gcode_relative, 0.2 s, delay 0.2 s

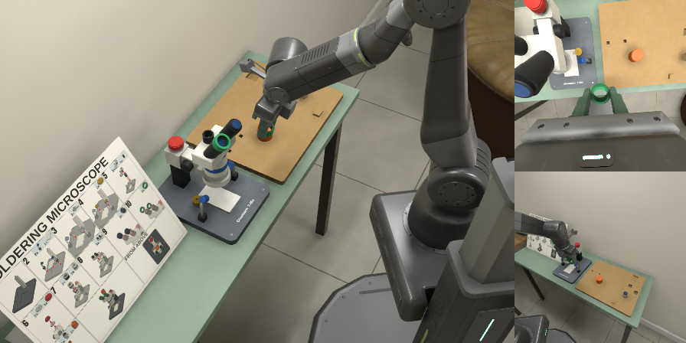R 301 362 196, 14 16 -98, 80 -60 1, 35. Base. Camera -688 505 1236, 63 -8 -77, -13 -99 -1

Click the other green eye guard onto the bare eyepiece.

G91 G1 X-19.6 Y14.0 Z36.7 A3.9 B-3.5 C-0.2 S24.8
